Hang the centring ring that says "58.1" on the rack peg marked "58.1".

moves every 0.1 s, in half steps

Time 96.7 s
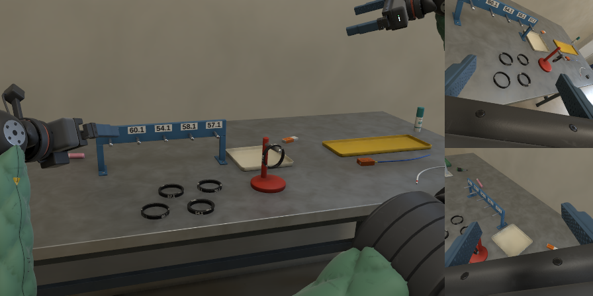C520 R580511530417530548536463586110e699591536 L438563443534530589590463478110e453645323

R504498499 L504496499
L518500508498498500500
L541504523493494504500
L565508538489490505500
L582510548485488506496
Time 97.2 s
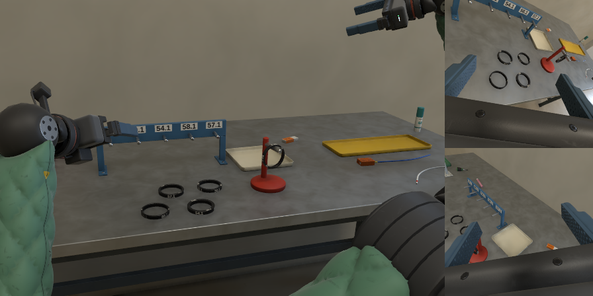C520 R580511530417530548536463586110e699591536 L445565447530535589592464483110e451642322

L589512552483488506500e467452500
L593512553483486508495e461442508
L591514552485486508500e458434514
L593514551485486508500e455426528
L586510547485488506500e450410531
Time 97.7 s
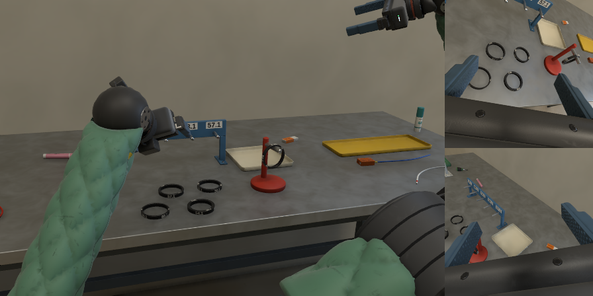C520 R580511530417530548536463586110e699591536 L471570463515550585595469502105e441626324

L577508543487490505500e459432551
L569510538487490505497e481496599
L574510541487490505500e504550656
R502498500 L579510546487488505500e511544668
L582508550485488506500e505510655
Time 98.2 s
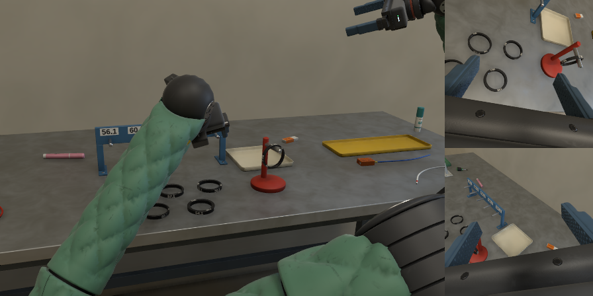C520 R580511530417530548536463586110e698591536 L490573475503561579596475515102e437624352

L590510548483488506497e509492654
R505496495 L593510549483486506500e517490659
L593510549485486506500e531490659
R501498498 L591512550483486508500
L591512550483488508497e542476646
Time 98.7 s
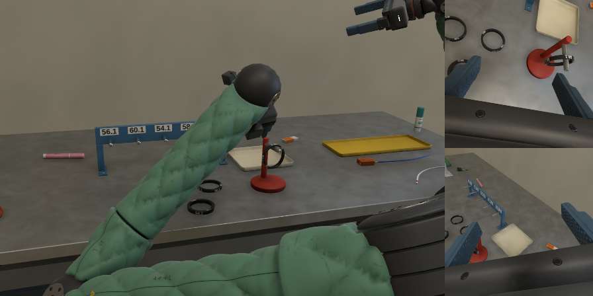C520 R580511530417530548536463586110e698591536 L515577489490573568594485531096e442620393

L593512551483488506500e529442627
L591512550485488506500e512408600
R501496496 L587514551485488506500e510392590
L581522552484488504500e519392586
L561530547484488504500e519408567
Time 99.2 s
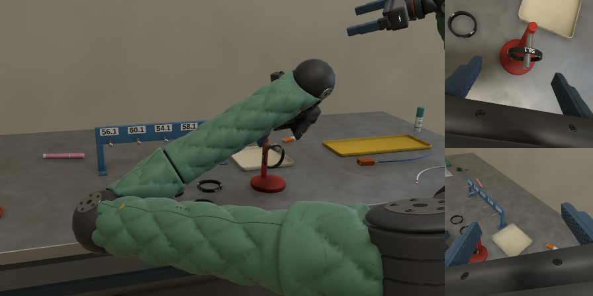C520 R581511530417530548536463586110e698591536 L538583504477580555590496543096e448596423

R500496498 L529532534486490503497e509434535
L507524519490492502500e504464516
Le501490504
hold
hold
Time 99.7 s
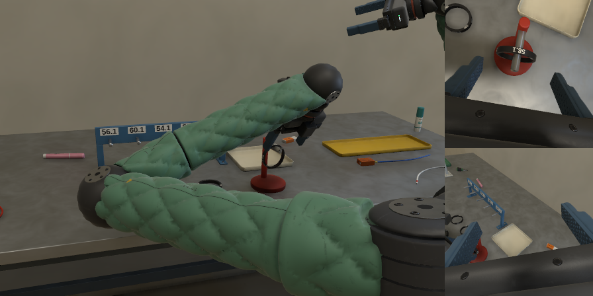C520 R581511530417530548536463586110e698591536 L539587508473583549588500548093e450586429

hold
hold
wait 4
L499496496
L497494495
hold
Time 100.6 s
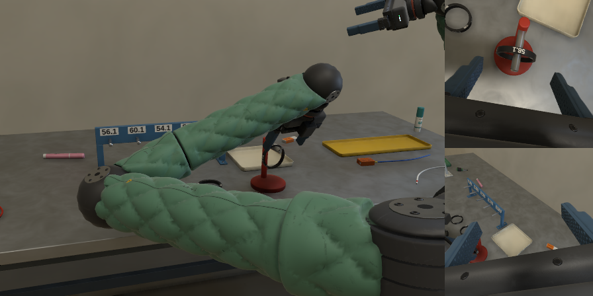C520 R581511530417530548536463586110e698591536 L539587507473583549588500548093e449586429

hold
hold
L492516508e491492488
L484534518500500498496e485480479
L481540523e479474474
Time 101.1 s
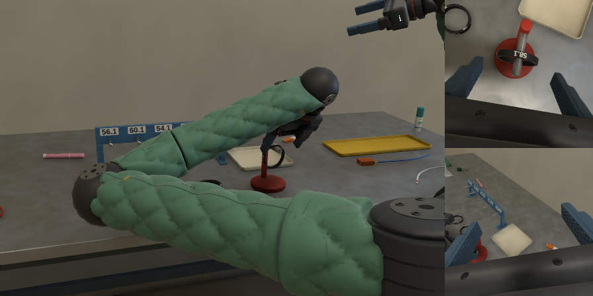C520 R581511530417530548536463586110e698591536 L538591510473583549588500548093e447583426

L485538522500500498493e483476480
L486534520500500500500e491492488
L489530515e496512493
L494516508
L496504501
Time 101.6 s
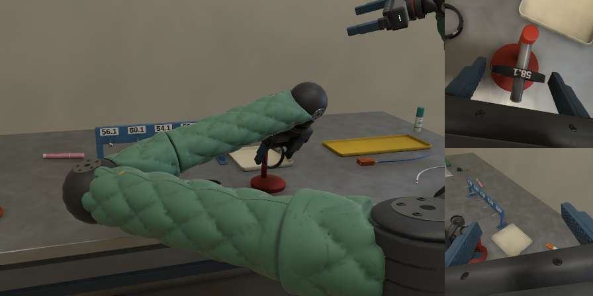C520 R581511530417530548536463586110e698591536 L535599515474583548588500548086e445580423

hold
L500496498500500500460
L500496498500500500460
L500498498500500500460
L499498496500500500460
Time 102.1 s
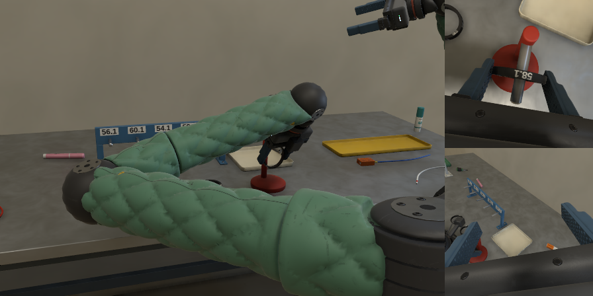C520 R581511530417530548536463586110e698591536 L534599515474583548588500548066e445580423

L499498496500500500490
L500498498500500500490
L500498498502500500490
hold
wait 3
L502480493
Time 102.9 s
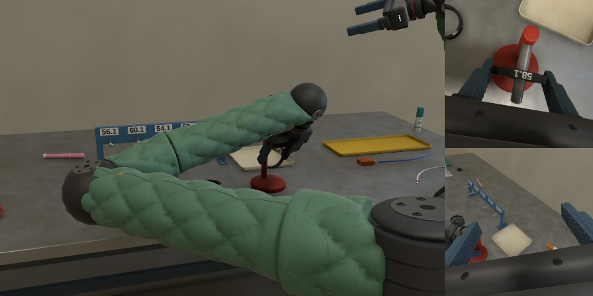C520 R581511530417530548536463586110e698591536 L534599515474583549588500548066e445581423

L506464484e501482504
L518466465e493454498
L529478443e493448496
L530484431e491442490
L519482427498502499500e487450481
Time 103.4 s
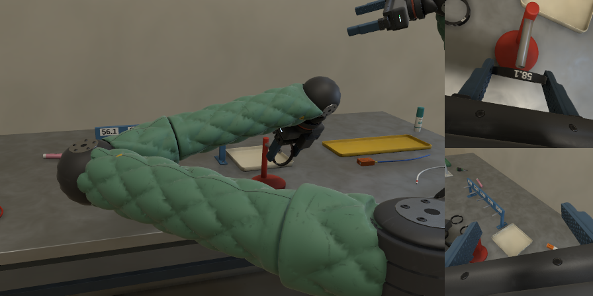C520 R581511530417530548536463586110e698591536 L540594504473583549588500548066e444569422

Re503506497 L481466439498504499500e471464448
L441460455500506500500e458482420
L413462482500508500500e452498405
L406476511500508500500e460506413
R500498498 L408496537500508500500e471516431
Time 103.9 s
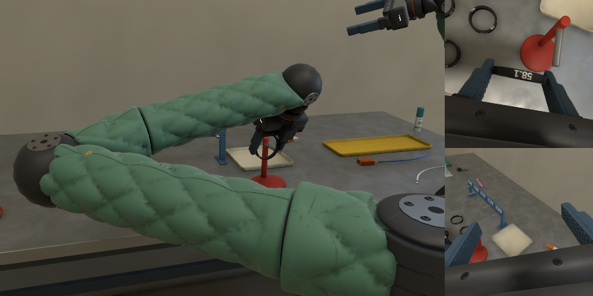C520 R581511530417530548536463586110e699590536 L525586497477583550591500542066e434563403

L416512554502508501500e482524453
L423518562502508501500e488530470
Re496510499 L425520564502508501500e494542483
L424522566502506501500
L424524566502506501500
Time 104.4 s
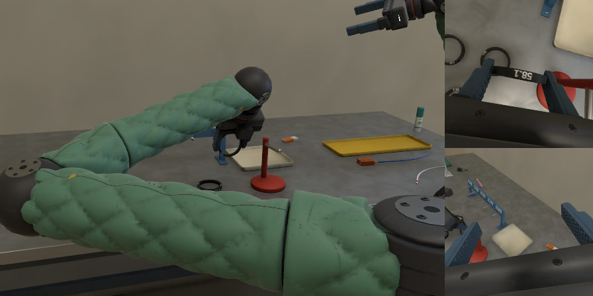C520 R580511530417530548536463586110e698591536 L503591513480583552593500536066e431570394

L428522565502506500500
L428520567502506500500
L430522569502508501500e505514513
L439520569502508501500
L455514561502506501500
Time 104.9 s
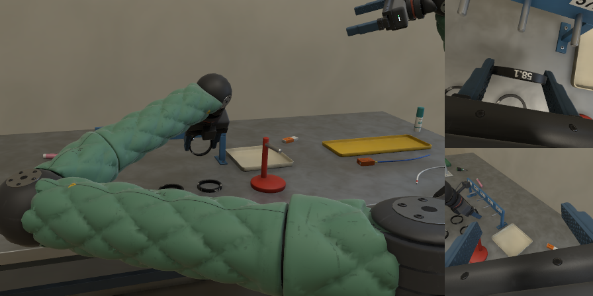C520 R580511530417530548536463586110e698591536 L484597532483583554595500530066e431574394

L475510547502504501500
L490504525
hold
hold
hold
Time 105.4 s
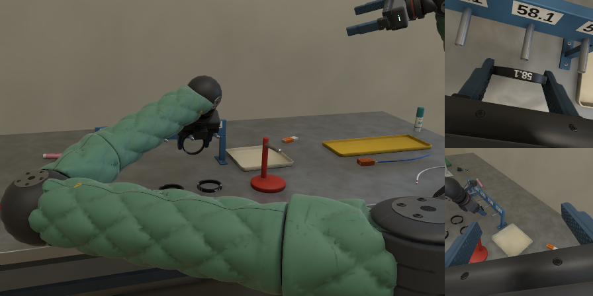C520 R581511530417530548536463586110e698591536 L480599538484582555596500528066e432575397

hold
hold
L504496501
L506496500
L504496501
hold
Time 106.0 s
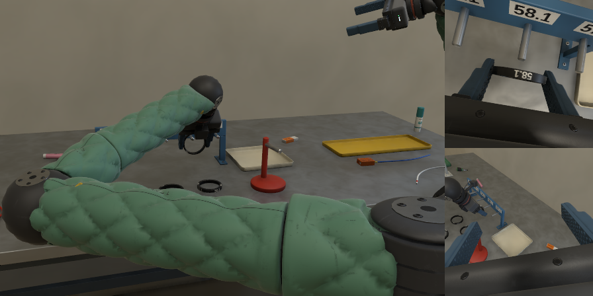C520 R581511530417530548536463586110e698591536 L481599538484582555596500528066e432575398

hold
L495500520
L489504540
L490508544
L490512533502500500500
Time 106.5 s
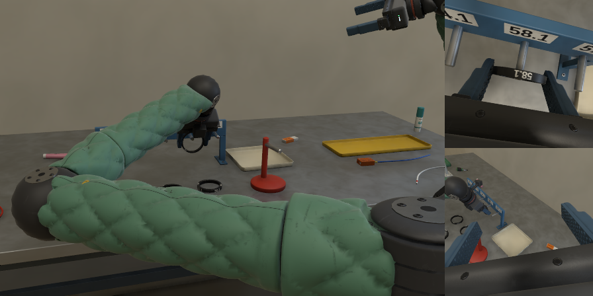C520 R580511530417530548536463586110e698591536 L479601545484582555596500528066e434576403

L494514518
L498516507
R501496496 L500508500
hold
hold
L501498498500500500522
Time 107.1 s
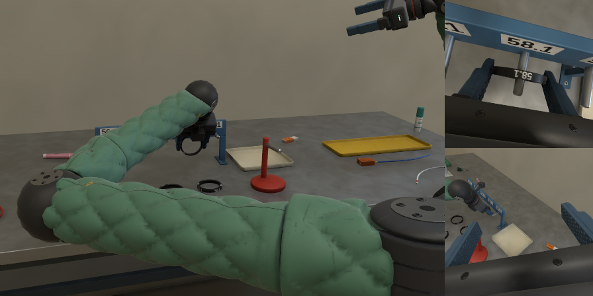C520 R581511530417530548536463586110e698591536 L478604548484582555596500528066e435578404

hold
hold
hold
L501492496
L504476484e500492502
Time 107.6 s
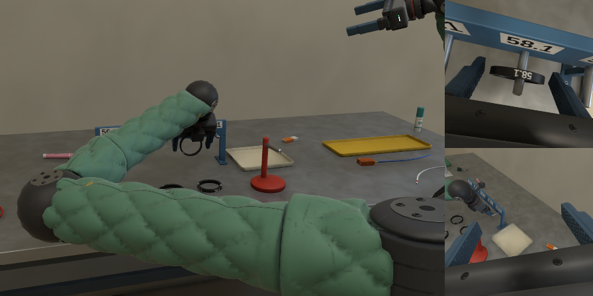C520 R580511530417530548536463586110e698591536 L478604548484582555596500528088e435578404

L507456471e497482495
L512436458e492476485
L516424449e492474483
L516418447e491472480
Re500506498 L514424449e494472485
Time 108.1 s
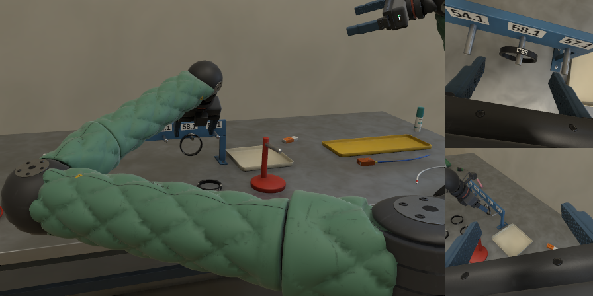C520 R581511530417530548536463586110e699590536 L481588537484582556596500528088e432570398

L512436458
L509458471
L504474484
hold
hold
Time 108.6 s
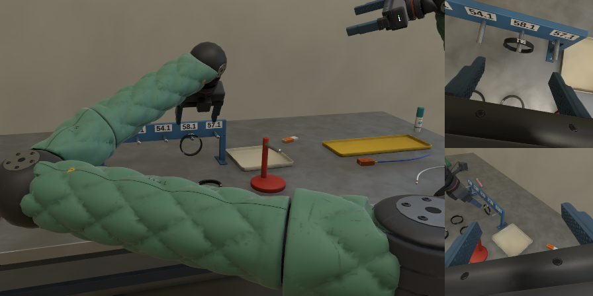C520 R580511530417530548536463586110e699590536 L483579531484582555596500528088e431566395

hold
hold
hold
hold
hold
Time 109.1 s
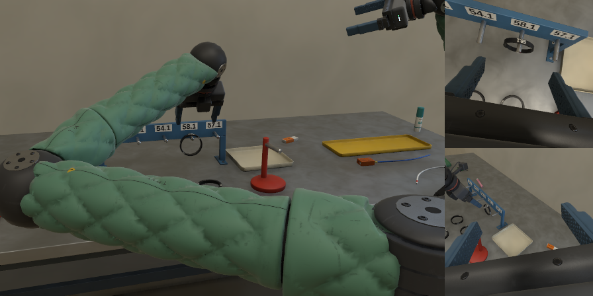C520 R580511530417530548536463586110e699590536 L483579531484582555596500528088e431566395

hold
hold
hold
hold
hold
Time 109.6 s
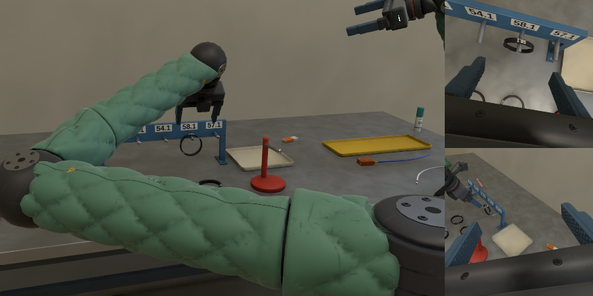C520 R580511530417530548536463586110e699590536 L483579531484582555596500528088e431566395

done
